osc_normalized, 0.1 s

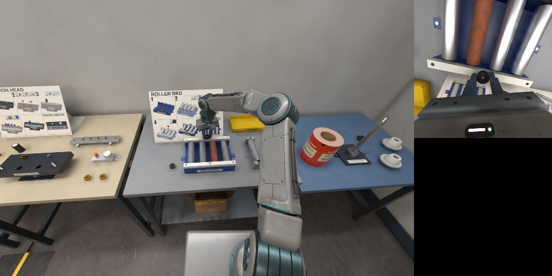R 652 144 84, 1 1 -100, -37 93 0, 29. Base. Camera 5 150 725, 70 0 -71, -1 -100 0

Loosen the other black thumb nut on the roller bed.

[0.000, 0.000, 0.000, 0.000, 0.000, 0.000, 0.98, 0.000, 0.000, 0.000]
